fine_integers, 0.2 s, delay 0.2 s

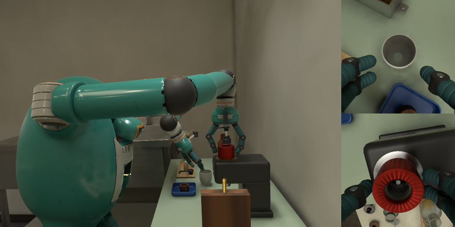R 486 -3 223, -1 1 -100, 100 -9 -1, 58, tips 0 -38 145, 12 37 147, -12 37 146. L 384 205 98, 47 23 -85, 45 -89 0, 53, tips 0 36 145, 12 -34 146, -12 -35 147. Base. Camera 394 -868 460, -10 99 -12, 99 10 -6
48633,-286,22293,-23143,-21044,-81,5774,0,-3781,14504,1152,3692,14674,-1152,3714,14645,38425,20489,9806,-28320,-6818,-7961,5296,0,3561,14513,1151,-3421,14626,-1152,-3468,14655,0,0,0

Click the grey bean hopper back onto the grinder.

48647,-245,22328,-23278,-20845,-155,4141,0,-2781,14504,1151,2692,14674,-1151,2714,14645,38425,20496,9812,-28320,-6819,-7963,5354,0,3585,14516,1151,-3431,14620,-1152,-3535,14696,-10,-12,-1
